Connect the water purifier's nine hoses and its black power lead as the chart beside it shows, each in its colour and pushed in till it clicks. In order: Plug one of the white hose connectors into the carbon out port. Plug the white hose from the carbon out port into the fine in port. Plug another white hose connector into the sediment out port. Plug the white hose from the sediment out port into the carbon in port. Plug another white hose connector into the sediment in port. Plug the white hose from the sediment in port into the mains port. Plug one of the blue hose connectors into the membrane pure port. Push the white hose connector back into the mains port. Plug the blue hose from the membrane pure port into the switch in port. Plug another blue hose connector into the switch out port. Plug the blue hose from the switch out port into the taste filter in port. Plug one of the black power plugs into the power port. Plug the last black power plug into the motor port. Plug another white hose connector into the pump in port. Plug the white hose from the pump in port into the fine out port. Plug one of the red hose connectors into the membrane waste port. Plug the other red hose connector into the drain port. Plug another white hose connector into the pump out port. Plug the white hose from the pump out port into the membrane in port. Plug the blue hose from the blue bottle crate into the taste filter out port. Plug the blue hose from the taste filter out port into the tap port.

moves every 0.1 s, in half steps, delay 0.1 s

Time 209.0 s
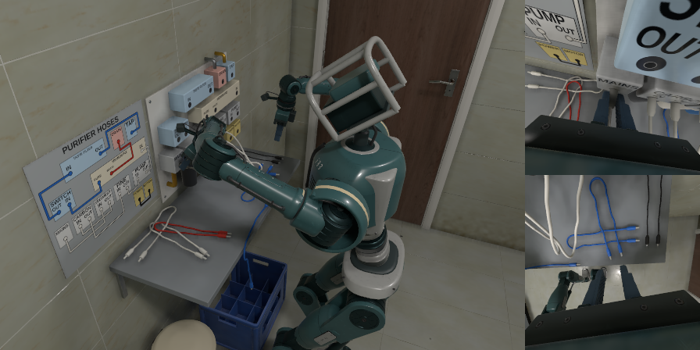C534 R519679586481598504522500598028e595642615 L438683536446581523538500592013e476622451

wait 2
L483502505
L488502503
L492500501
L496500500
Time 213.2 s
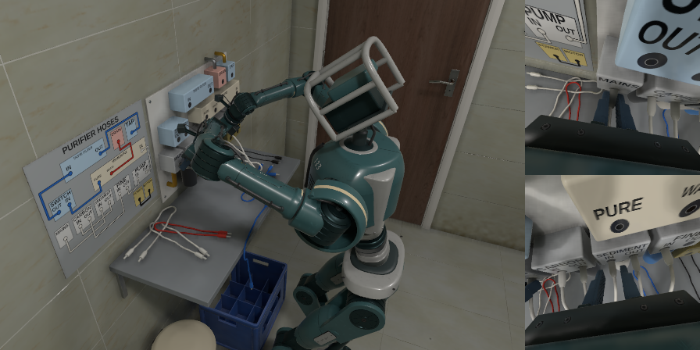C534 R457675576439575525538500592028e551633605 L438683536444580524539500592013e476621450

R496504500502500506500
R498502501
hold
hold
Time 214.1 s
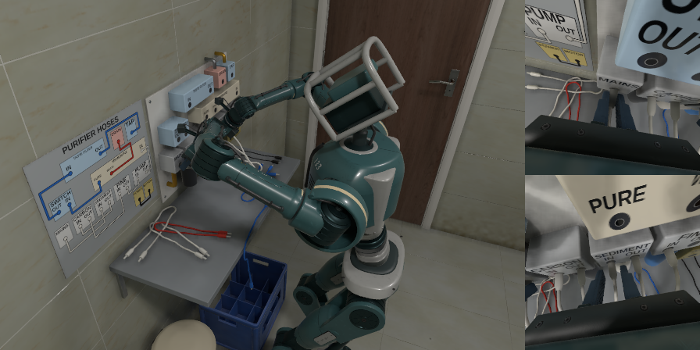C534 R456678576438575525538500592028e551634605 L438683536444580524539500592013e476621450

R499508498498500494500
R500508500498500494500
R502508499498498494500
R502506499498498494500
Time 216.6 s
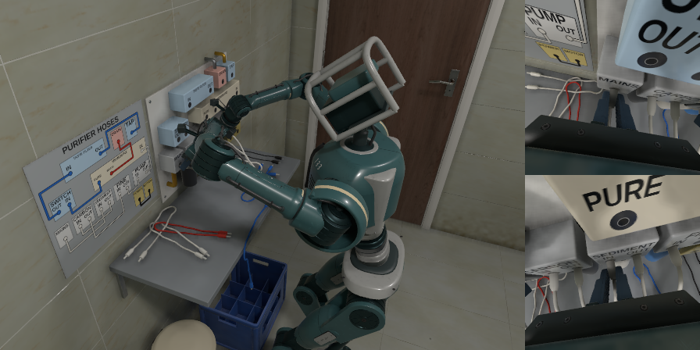C534 R455680576445581523538500592013e548634603 L439683536444580524539500592013e476621450

R473500513
R471500514
hold
hold
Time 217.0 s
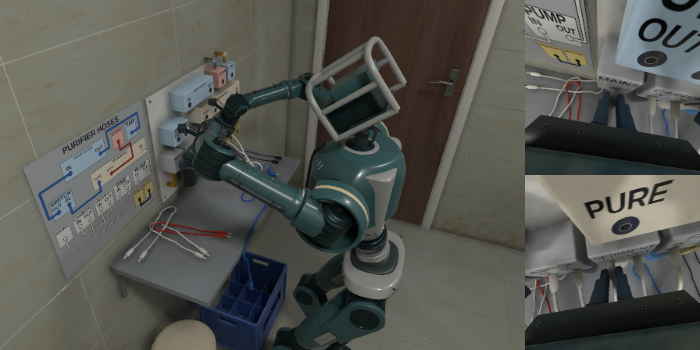C534 R454680576447582522538500593013e547634603 L439683536444580524539500592013e476621450

hold
R481500507
R487500505
R491500504
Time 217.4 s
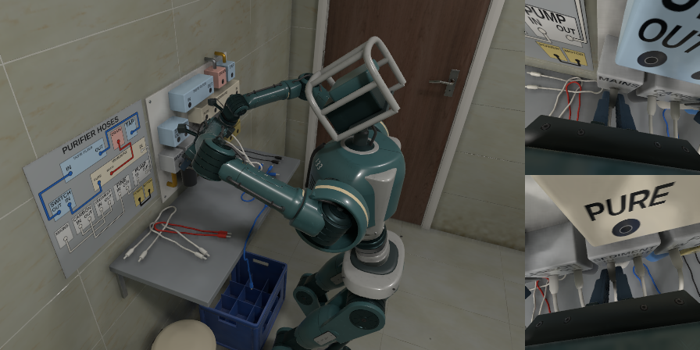C534 R454680577446581523538499592013e547634603 L439683536444580524539500592013e476621450

R496500501e504492500
R502498499e508496503
R506498498e508498503
hold
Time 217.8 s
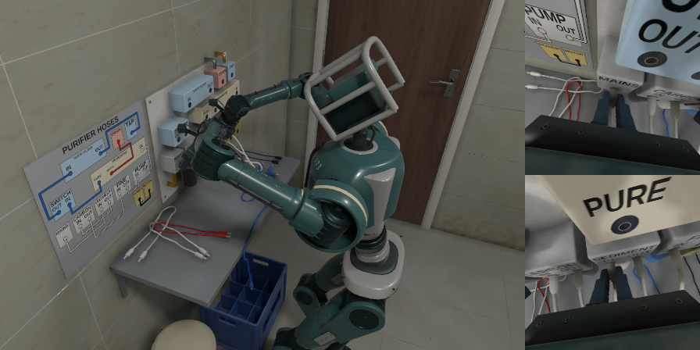C534 R454680577444580523538500593013e548634604 L439683536445580524539500592013e476621450

hold
R506498498
hold
R506498498500500500515 L499500498500498500515
R504500499
R500500500
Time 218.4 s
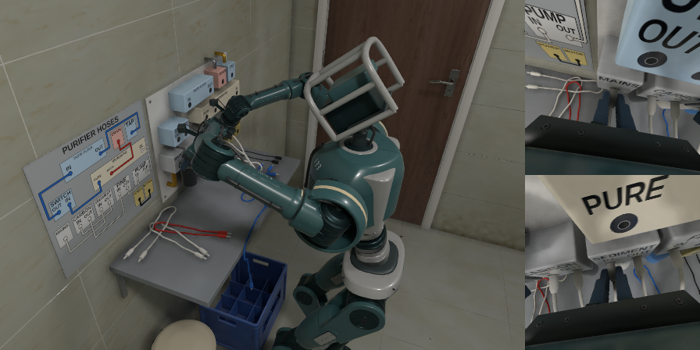C534 R455680576444580523538500593019e549634604 L438683536444580523538500593020e476621450

hold
R500498500 L503500501
R511484496 L514486497500504500500e506482493
R524470490499500498500 L525470492500508500500
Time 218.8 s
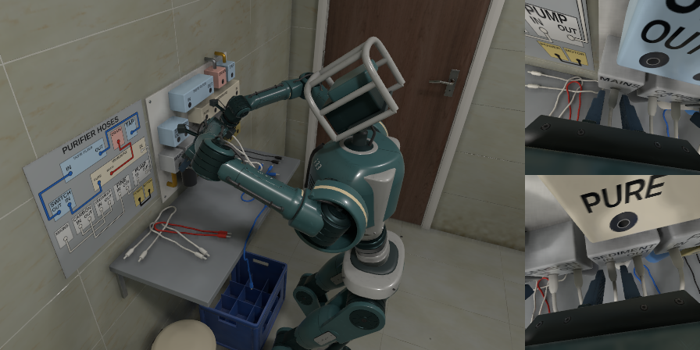C534 R455680576444580523538500593028e549633604 L439683536445580523538500592028e476620450

R535458484499498496500 L533458487500510500500
R543456485498498494500 L541454484500512500500
R559462492496496491500 L546452481500520500500
R577474499495494487500 L550454480498526501500
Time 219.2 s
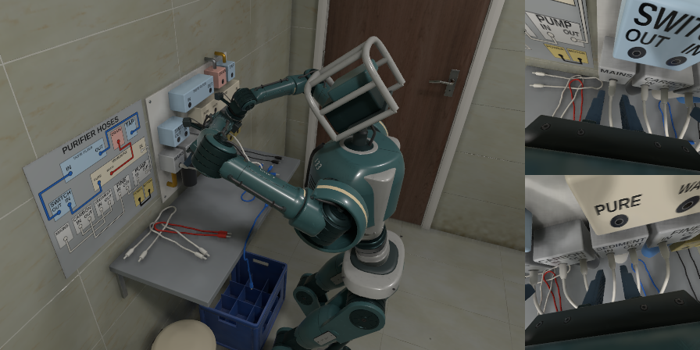C534 R463671573446581521536500593028e555630606 L447674533447580528546499589028e478614442

R591496511493494481500 L550466480498532501500
R601514522491492478500e573510527 L548478481500536500500e502490445
R605524527493492477500 L546484480500536500500
R607524526493492477500 L546484480500536500500
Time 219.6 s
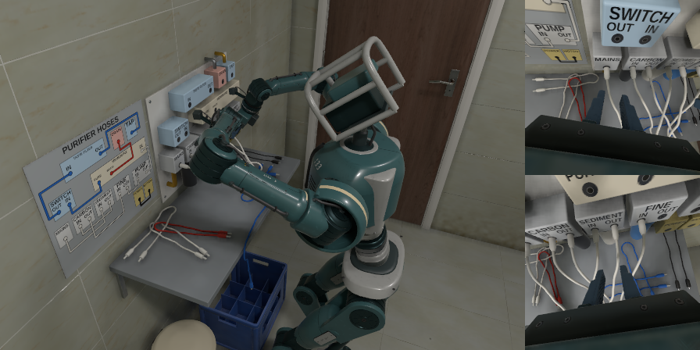C534 R480671576455588515532500595028e566631610 L456667529453580539564500577028e478612433

R605524527492492475500 L546490480500538500500
R603524526492492475500 L546500480499538498500
R598522523493492477500 L548510479500538500500
R586518522494492479500 L547522477500536500500
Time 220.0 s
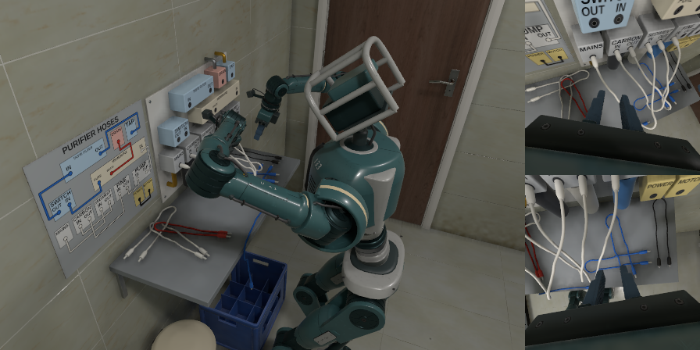C534 R505676582471595508526500597028e587639615 L467666524468580551584500554028e477615420

R569514518495494483500 L547534477498536501500
R550510512497496488500 L547546477498538501500e493528466
R527506509499498492500 L547556477500538500500e494532468
R510502503 L547568477499536498500
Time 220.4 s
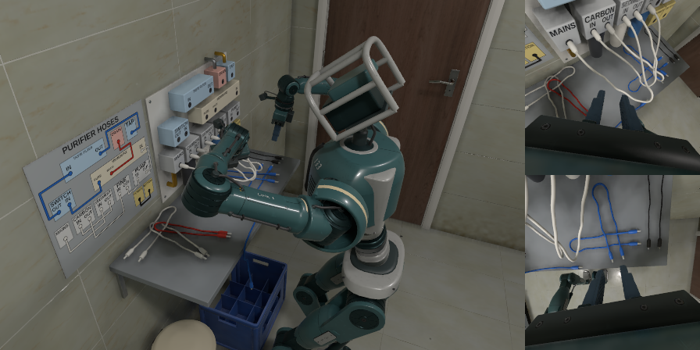C534 R518679586480598504522500598028e595643615 L478673519482580558596501528028e476621412

L547580477499536498500
L546588475498538501500
L548592474498538501500
L546592475500536500500e491548493
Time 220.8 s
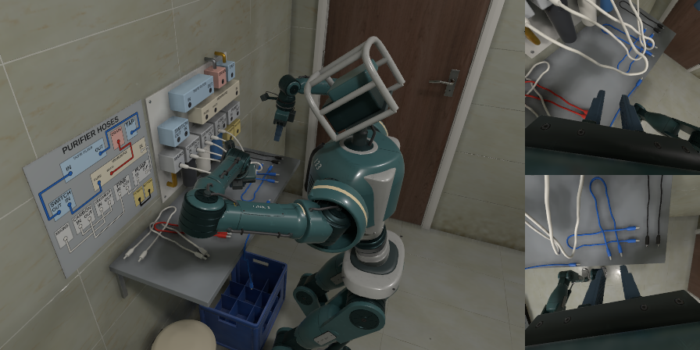C534 R519679586481598504521500598028e595643615 L488691514499580560600501501028e473633408

L541588477500534500500
L536580481500528500500
L521564487500518500500
L509546494500510500500
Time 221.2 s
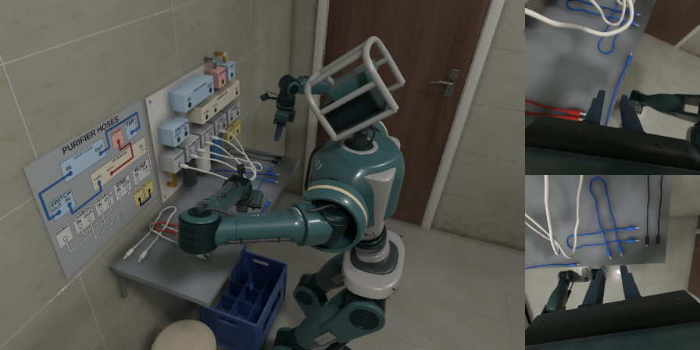C534 R519679586482598504522500598028e595642615 L496707510512580559598500479028e472640408

L502528499498506501500
L502514499
L500506500
hold
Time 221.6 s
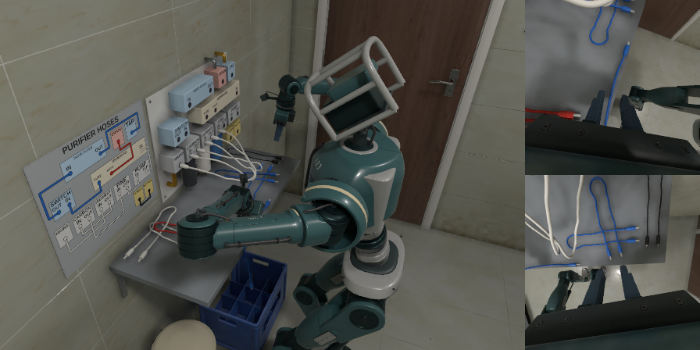C534 R519679586482598504522500598028e594642615 L498714509515580558597501474028e471644409

hold
hold
hold
L500510506500500500496
L503520514
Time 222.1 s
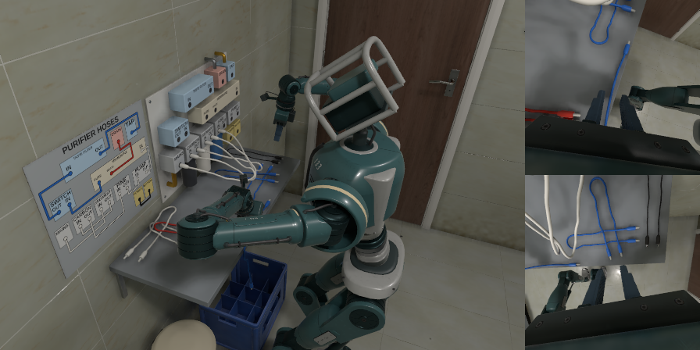C534 R519679586482598504522500598028e594642615 L497715510515580558597501474024e470645410

L504532520
L503540525502502499500e491520536
L504544526e491524536
L504540522e492532529
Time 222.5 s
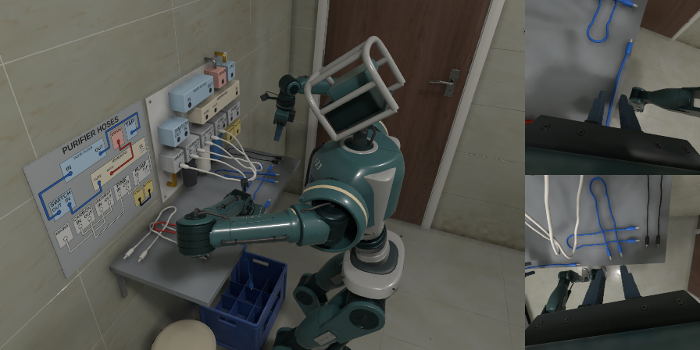C534 R519679586482598504522500598028e594642615 L498723515516580558596500473024e468649417

L503534514e497528520
L500528506e499520513
L501522502e499512509
Re502494499 L498514501e501512502
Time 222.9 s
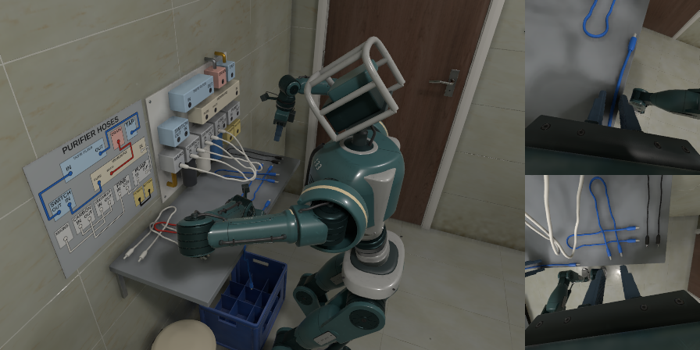C534 R519679586482598504522500598028e594643615 L499729517516579559596500473024e468654419

L498510501
L498510501498500501476
hold
hold
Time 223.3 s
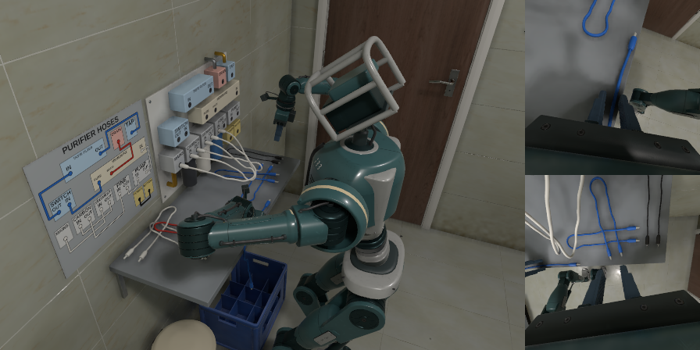C534 R519679586481598504522500598028e595642615 L500729516517579559596499472015e468654419

hold
hold
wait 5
L490508502
L496502500
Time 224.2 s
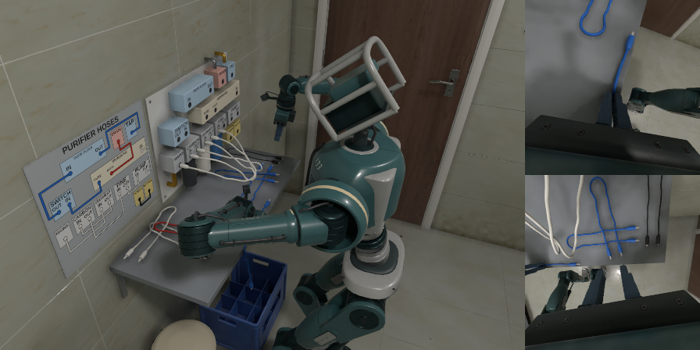C534 R519679586481598504522500598028e595642615 L500729516517579558596499472005e468654420

L501494497
L511482496
L517474493
L511482496
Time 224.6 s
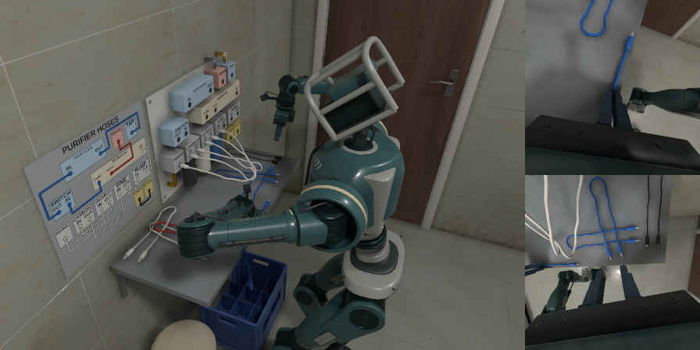C534 R519679586482598504522500598028e595642615 L501726516516580558596500473005e468654418

hold
hold
L500500500
hold
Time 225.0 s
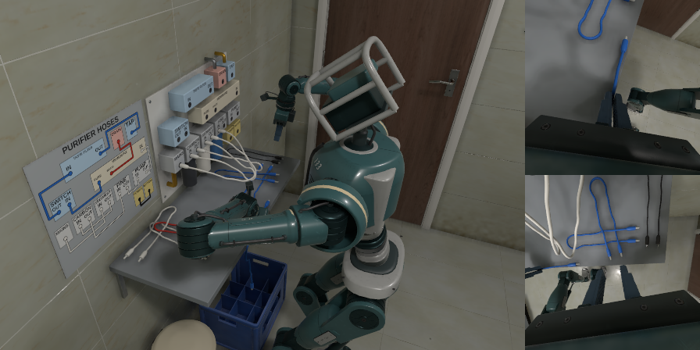C534 R519679586482598504522500598028e595642615 L502725515516580558596500473005e468653418

hold
hold
hold
hold
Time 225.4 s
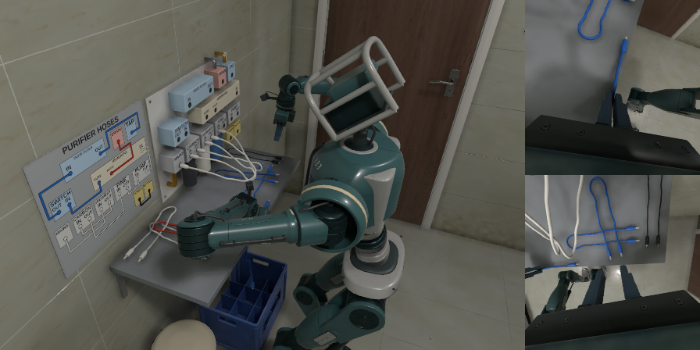C534 R519679586482598504522500598028e595642615 L502725515516580558596500473005e468653418

hold
hold
hold
hold
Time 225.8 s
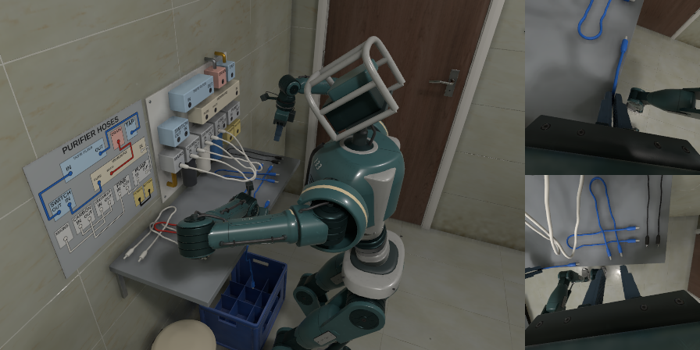C534 R519679586482598504522500598028e595642615 L502725515516580558596500473005e468653418

hold
R500492494499506498500 L491488493
R499482486500512494500 L480476487500498500500
R496472478498518490500 L470466480
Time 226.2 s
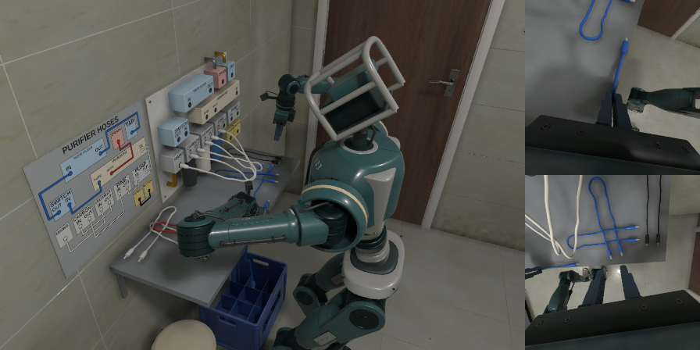C534 R519677584484599505526500597028e592640615 L500722514516580558596500474005e468651416

R494466474497524486500 L464458475
R494460468494528485500 L462450474499498498500
R494456464493532483500 L462444474
R493454462491532484500 L463438476500496500500
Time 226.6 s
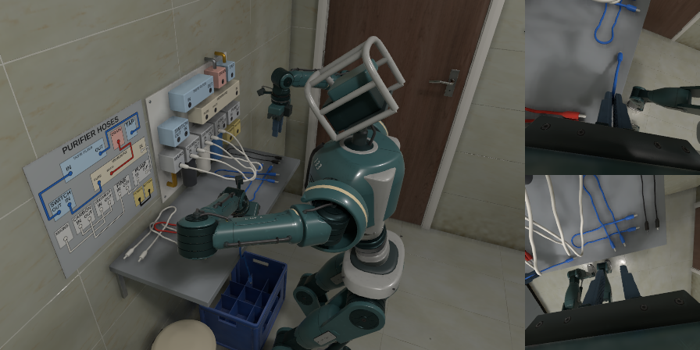C534 R518669578496600502545500589028e582633614 L492712508516580558597500475005e472643407

R491454461491532484500 L463436478
R491458461490532485500 L467434481500496500500e519476462
R489464461490532485500 L467432483500494500500e520472468
R489470461488532486500e470470484 L473428485500494500500e519476473
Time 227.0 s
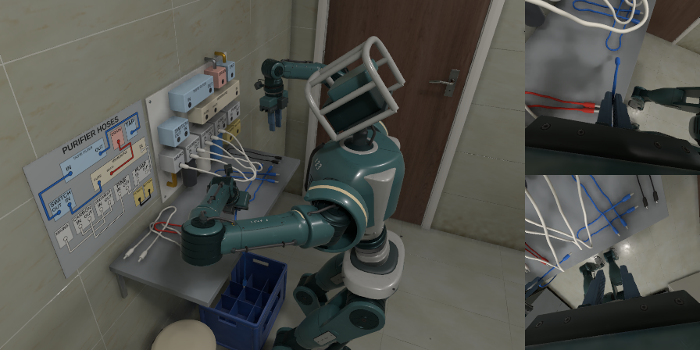C534 R516660569507600494565500576028e573626610 L485698504513580559598500478005e476637398

R486476460487532488500 L475428486500494500500e517478478
R484484461487532488500 L477428490500494500500e514480481
R483490462487532488500 L479428491500494500500e514480486
R481496462485532489500 L482426492500494500500e513478490
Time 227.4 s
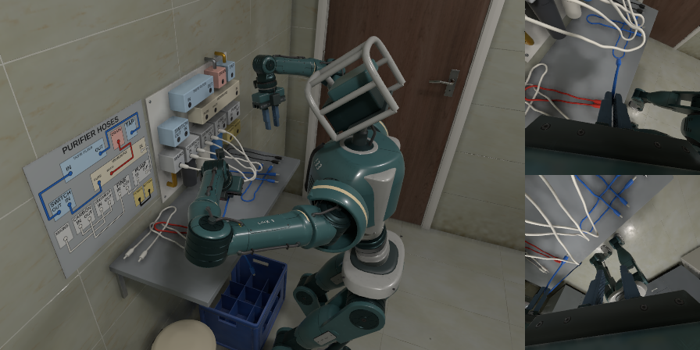C534 R512656561514597482581499559028e567622607 L480682502510580559599500483005e479633394

R480502461484532491500 L483426494500494500500e512476493
R478510461484532491500 L485426495500494500500e509478496
R474516463483534494500 L486424497500494500500e508476499
R473522464483534494500 L483424496502494499500e510474503
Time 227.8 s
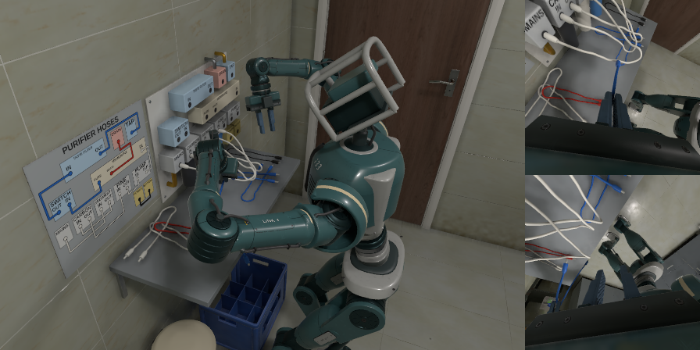C534 R507657552514593466593500537028e564622607 L476666500507580560599500487005e482628393

R473528465483532494500 L485426495501494497500e510474503
R471534464481532497500 L485426495500494500500
R469540465482532498500 L486424497500494500500
R465546467480532499500 L486426497500492500500
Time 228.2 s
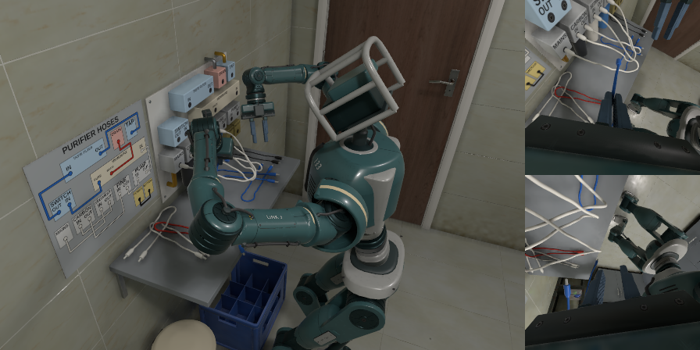C534 R501664545507587451599500514028e562626608 L473650499505580560600500492005e483622394

R463554467480532499500 L485428495500492500500
R463560467481534501500 L487432494500494500500e509472512
R461562468482534503500 L488442496500496500500e510474509
R460564471482532503500 L492456497500496500500
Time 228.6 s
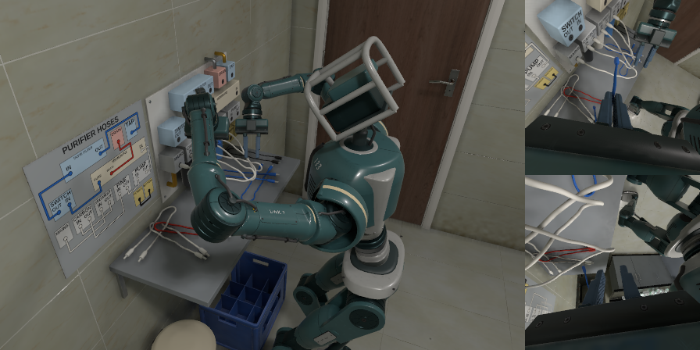C534 R493677538494579439599500490028e561633609 L470636498502580560600500497005e485617396

R460566471482532503500 L495470498
R463562472483530505500 L496480500
R467552477485526506500e492520501 L497490499
R474538484490520506500 L500496500
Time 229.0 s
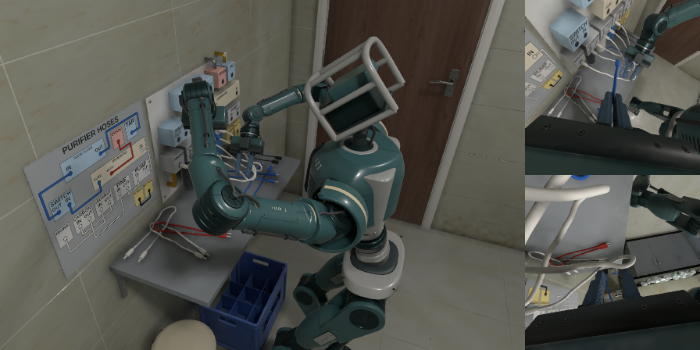C534 R485689532478570432595499469028e559639610 L469631498502580560600500498005e485615398

R483528490493514505500
R491518493
R494508496498504501500
hold
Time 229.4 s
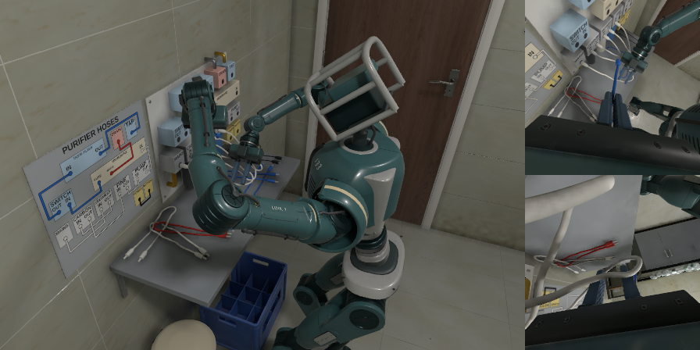C534 R482693530472567431593499462028e558641610 L469631498502580560600500498005e485615398

hold
R500500500
hold
hold
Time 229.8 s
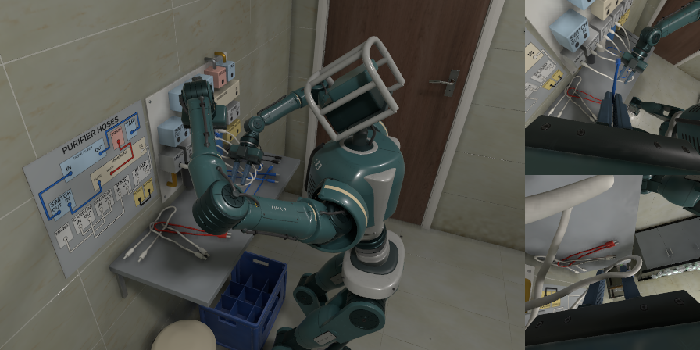C534 R482693530472567431592499462028e558641610 L469631498502580560600500498005e485615398

hold
hold
hold
hold
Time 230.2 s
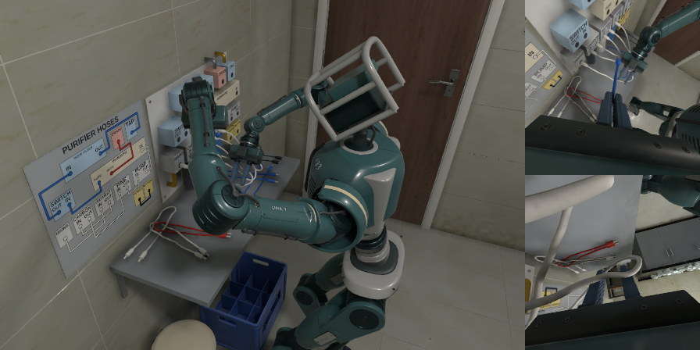C534 R482693530472567431592499462028e558641610 L469631498502580560600500498005e485615398

hold
hold
hold
hold
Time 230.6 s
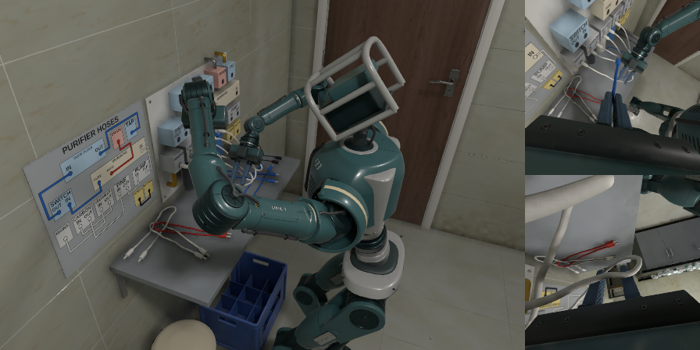C534 R482693530472567431592499462028e558641610 L469631498502580560600500498005e485615398

hold
hold
hold
hold
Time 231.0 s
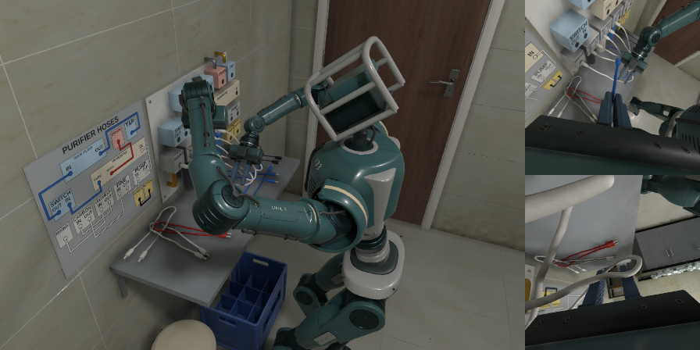C534 R482693530472567431592499462028e558641610 L469631498502580560600500498005e485615398

hold
hold
hold
hold
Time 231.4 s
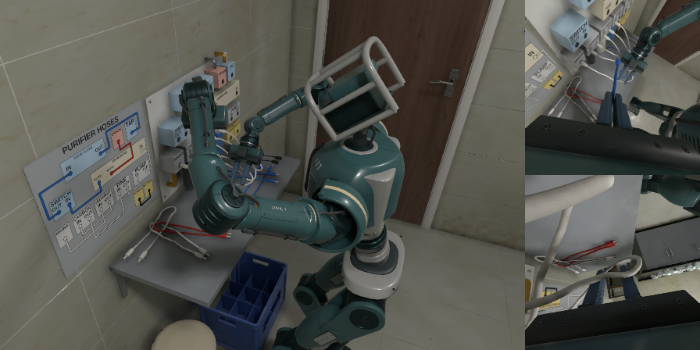C534 R482693530472567431592499462028e558641610 L469631498502580560600500498005e485615398

hold
hold
hold
hold
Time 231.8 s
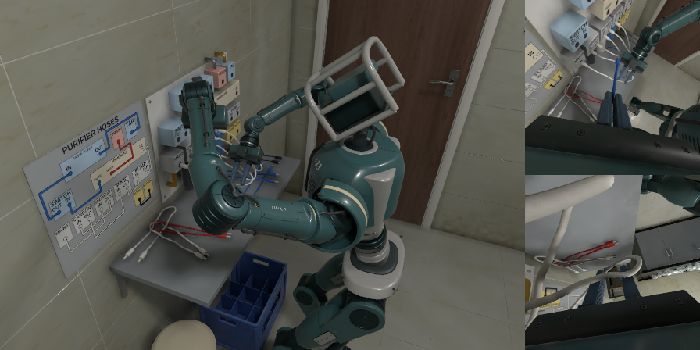C534 R482693530472567431592499462028e558641610 L469631498502580560600500498005e485615398

hold
hold
hold
hold
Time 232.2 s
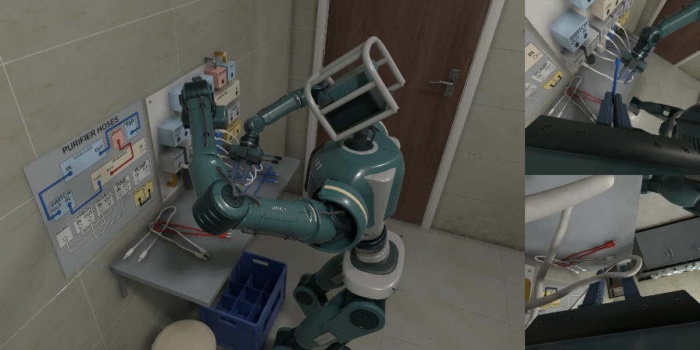C534 R482693530472567431592499462028e558641610 L469631498502580560600500498005e485615398

hold
hold
hold
hold
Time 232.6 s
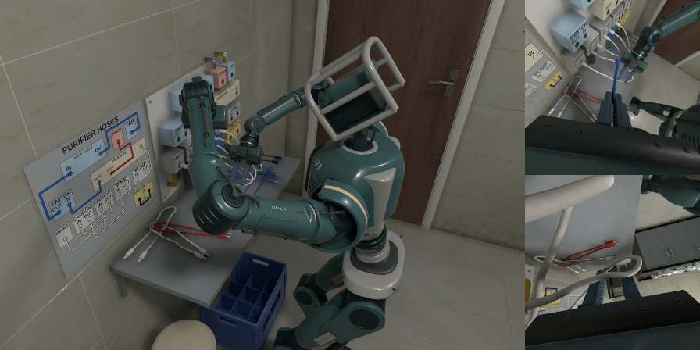C534 R482693530472567431592499462028e558641610 L469631498502580560600500498005e485615398

hold
R501492487502498499500
R502484473
R503476458504496500500
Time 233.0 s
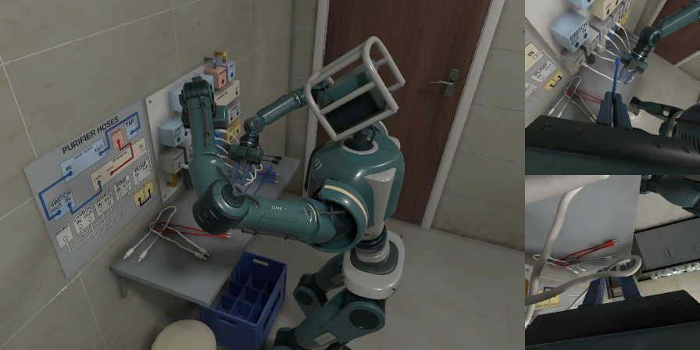C534 R483692528473568432593499463028e557640609 L469631498502580560600500498005e485615398

R502474445504494500500
R504482429506492498500
R507496420506492498500
R509520419506492498500e442472456
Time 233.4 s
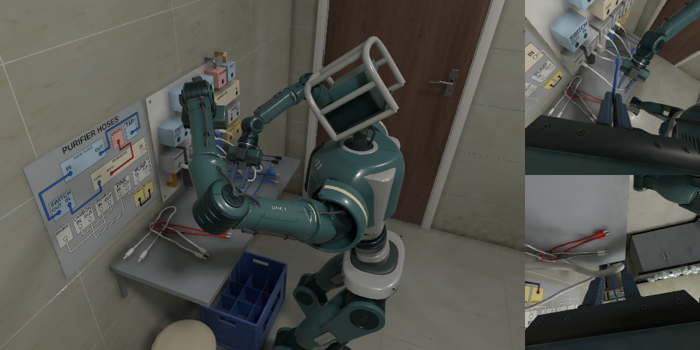C534 R483688513476570433594500467028e547633603 L469631498502580560600500498005e485615398

R508542424506492498500e437482450
R507552431505492496500e437496450
R509552432502490495500e440508453 L501498497
R512542439e450518460
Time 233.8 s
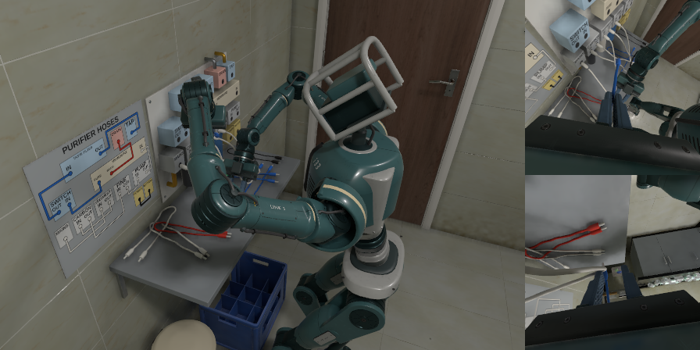C534 R479695503475572436595504468032e536629593 L468631499502580560600499498005e485615398

R513532445
R519524449498488490506
R521520455
hold
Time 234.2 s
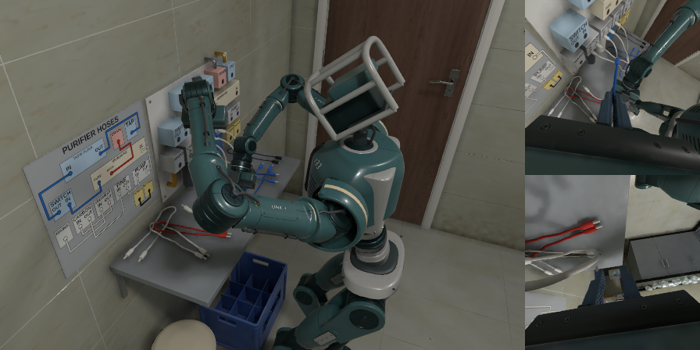C534 R480699495481573435596501473028e530632588 L469631498502580560600500498005e486615397

hold
hold
hold
hold
